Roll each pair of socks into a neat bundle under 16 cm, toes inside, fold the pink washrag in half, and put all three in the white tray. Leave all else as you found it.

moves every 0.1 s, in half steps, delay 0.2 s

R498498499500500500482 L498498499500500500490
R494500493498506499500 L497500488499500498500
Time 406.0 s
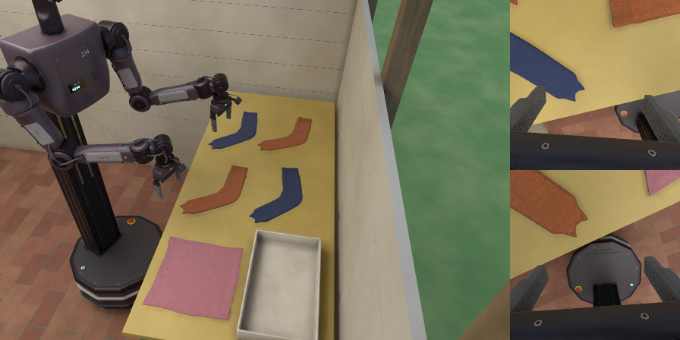C543 R426784527500600500451500413110e336736522 L474772621500600500451500413110e385738620

R489504482495514495464 L495506472499498496480
R482512463492528492500 L490514449498496494500e489502497
R473516445489542489460 L487520423496496493469e483504492
R467520432484552488460 L488524408495494489500
R466522428484556488463 L488526402495494489485
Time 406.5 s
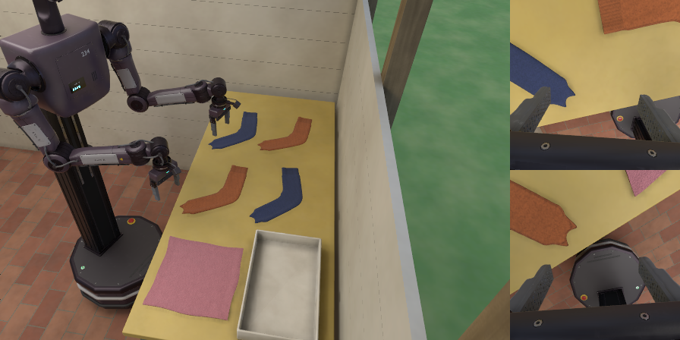C543 R423787520504600493433498425084e330738516 L473776610504600498453500412085e382739618

R467522430484554486500 L488526402495494489500
R465522433482554486500 L490526403495494489489
R471516446485544490500 L488528404495494489500
R481510462492530492500 L488528404495494489490
R488504478495516495500 L488526402493494489500
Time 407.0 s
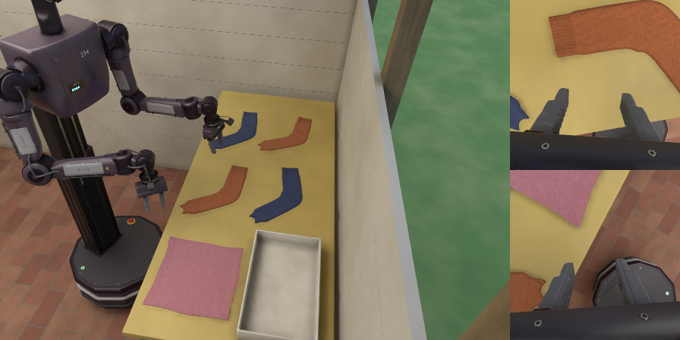C543 R414793502508596474406499467047e321737500 L470783583514599495458501409059e377739615

R492502494498506499500 L488526402493494489494
L489526406495494489500
R498498501 L490524408495494489500
L492520424495496491500
L494514446496498493500
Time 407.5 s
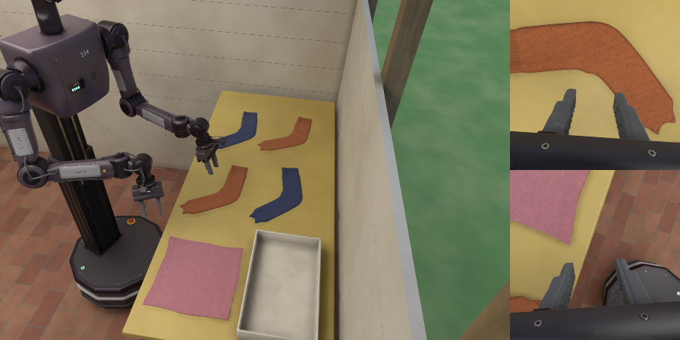C543 R413794499508596472403500474047e320736497 L467792554525596491464501407042e379739609

L494506471
L495500489
hold
hold
hold
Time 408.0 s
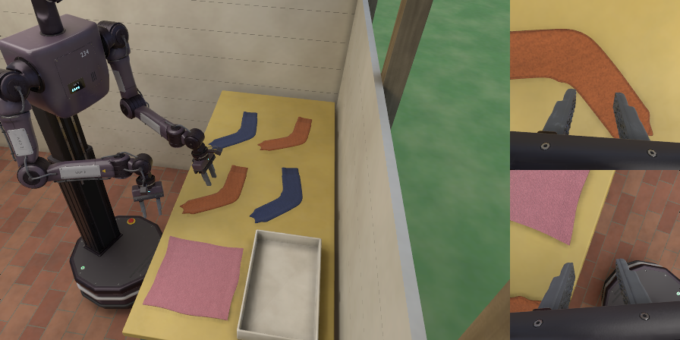C543 R413794499508596472403500474047e319736497 L467794548528596490465500406042e380738606

R498500501
hold
L499498502
R497498503
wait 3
B502501502
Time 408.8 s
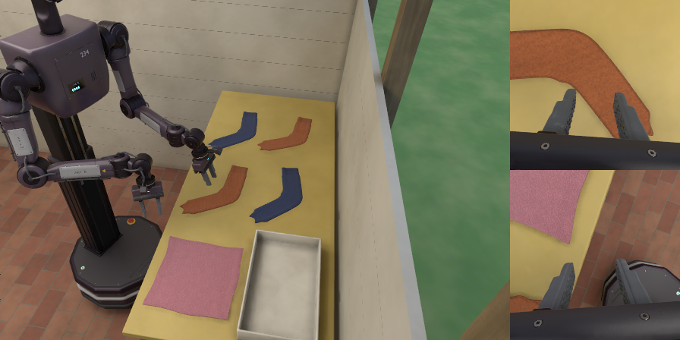C543 R413794499508596472403500474047e319736497 L467793548527596490465500406042e379738606

B508503506
B516506511
B524509516
L504502501 B530513521
B536515526
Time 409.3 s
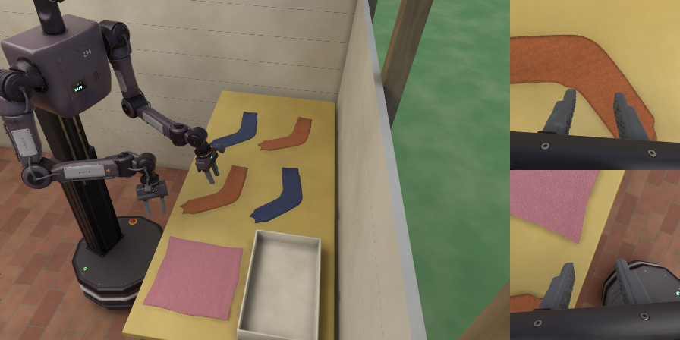C543 R421793500509596472404501471047e329736496 L474793551528596491468500405042e386738607

B541517530
B545519533
B548521535
B549521535
B549521535
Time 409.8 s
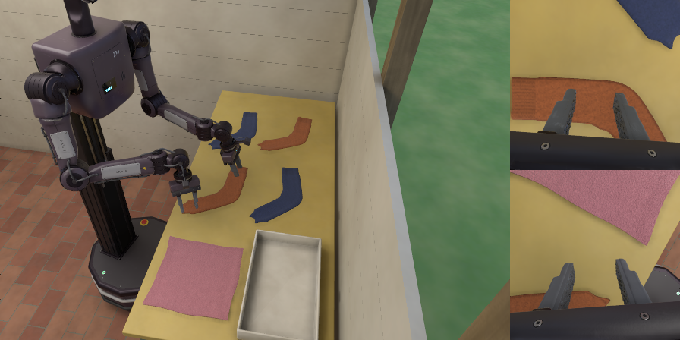C543 R459794511513596473409500459047e363736495 L504793569529596495481500402042e406738612

B548520535
B546519534
B542518531
B538516528
B533513524
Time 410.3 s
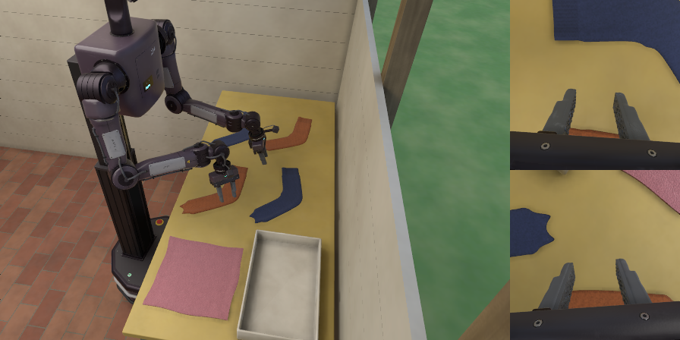C543 R494794527516596475415500447047e402736498 L531794589529596498493500400042e429738620

B526511519
B519508513
B512505508
hold
hold
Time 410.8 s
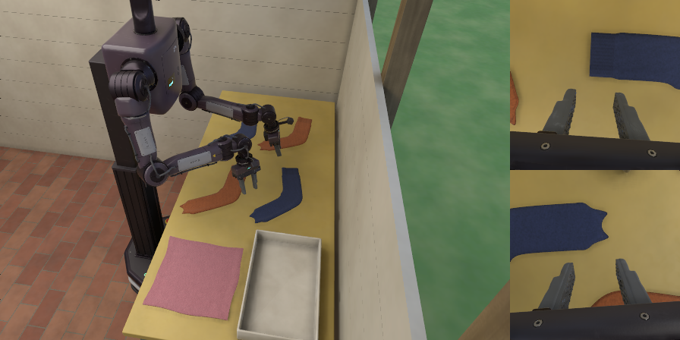C543 R509794535517596476418500443047e421736501 L543794600529596500499500400042e440739625

R496500498 L496500498 B500500500
R501514492 L506514497
R509534485 L520532498
R516558475500502500500 L532556497
R517574467 L537574495500498498500
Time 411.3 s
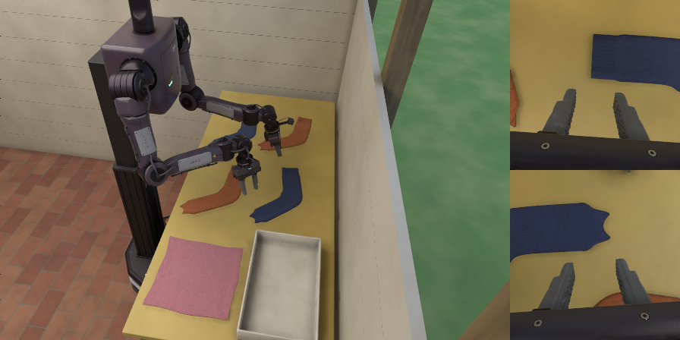C543 R509797533517596476418500443047e421737502 L544797599529596500499500400042e442738623

R515572465 L535574495
R511562469 L528564496
R508544479 L518544500
R505526490 L510524501
L504508500
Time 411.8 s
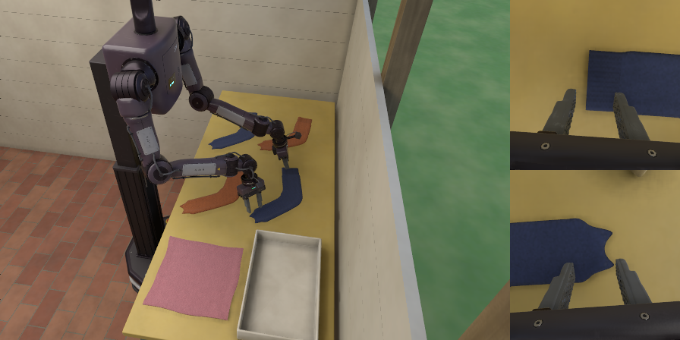C543 R513815525517596476417500444047e423737505 L553815598530596501500501400042e453734617

R498500500500502500500
L496498500
hold
hold
hold
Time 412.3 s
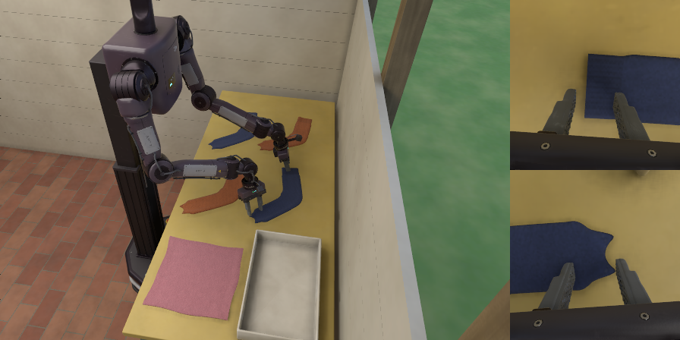C543 R514817525516596476417500444047e424737506 L554817598530595500500500400042e454734617

R500498500
L498498502
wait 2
R500502498 L500504502
R503512492 L506512502500500502500
R503516492 L508514503
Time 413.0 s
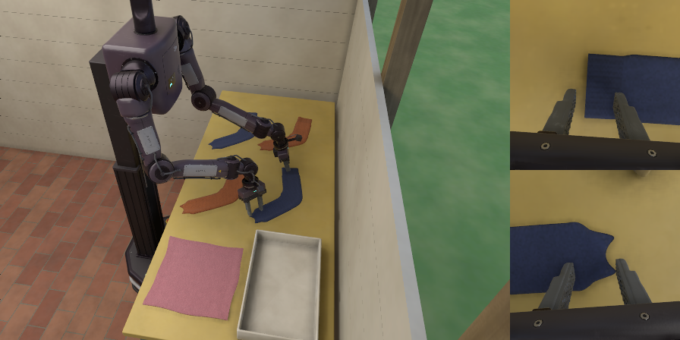C543 R514817524517596476417500444047e424737506 L554818598530595500500500400042e455733617

R502510496 L506510501
R500506498 L500506500
R498504500 L498502500
R498504500 L496502502
R498504498 L498502502
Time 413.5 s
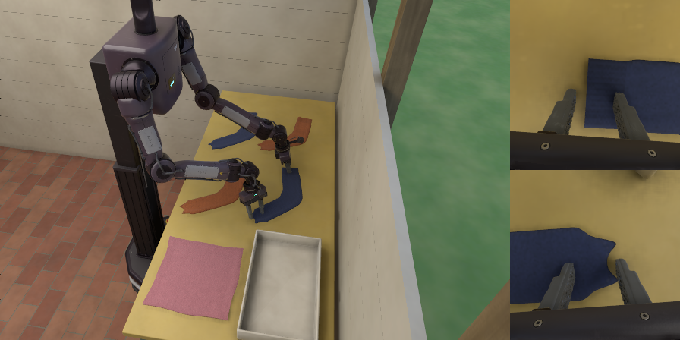C543 R515820523516596476417500444047e425737507 L555820599529596500500500400042e458732617

L500504500
R500502500 L500504500
R500504500498500500500 L498504500
R498504498 L498504502
R498506498
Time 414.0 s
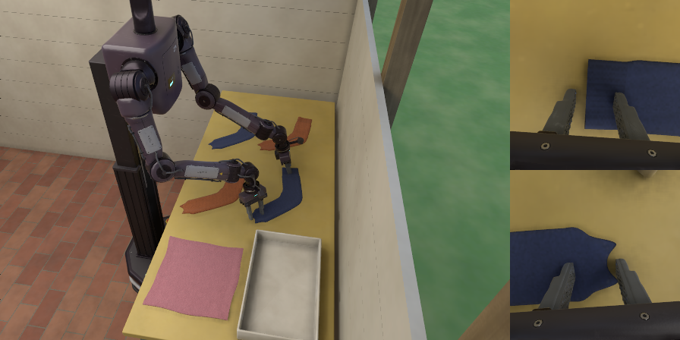C543 R515821523517595475417500444046e426737507 L556821599529596500500500400042e459731616

L498506502500500500500
hold
hold
R506506502500502502481 L499506492502500500483
R513506509500502502460 L499506484502500500460
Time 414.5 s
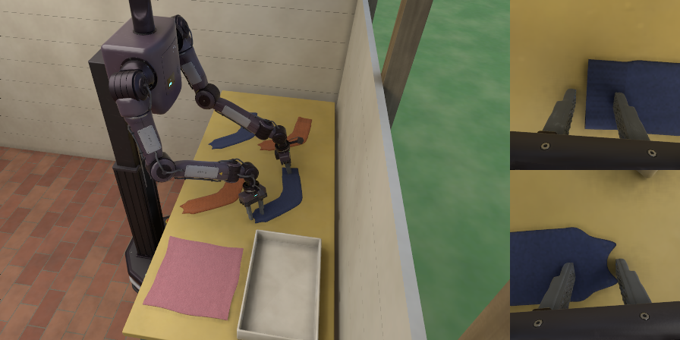C543 R515821523517595475417501444046e426737507 L556821598530596500500500400042e459731616

R517506511500500502460 L498506480502500502460
R515506511500500502460 L496506482500500502460
R506506504500500502490 L495506490500500500464
R496506500498500502490
R492506497498500502495
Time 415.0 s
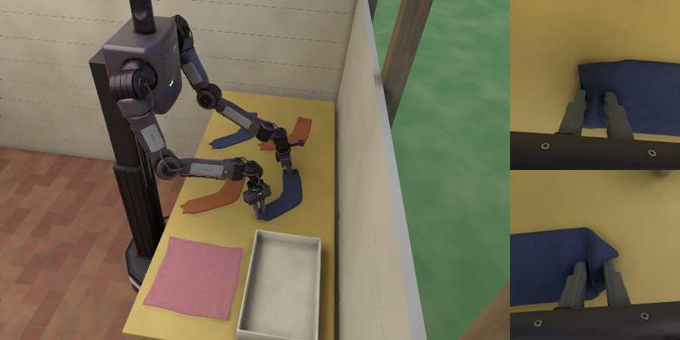C543 R520821525517596476417501445006e431736510 L557821594530596499500499400007e461730614

hold
hold
R496508500
hold
hold
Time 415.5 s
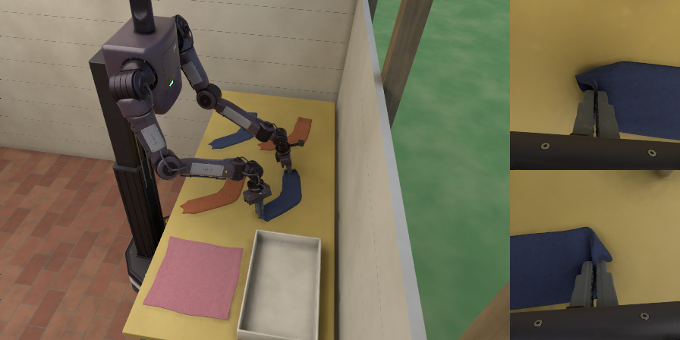C543 R519821525517595475416500445003e431736510 L556821594530595499500499400003e461730614

R496496500 L494496503
R494484499 L494482503
R494460501 L494458503
R489436507 L487436507
R481420510 L479420512
R473414512 L473412512
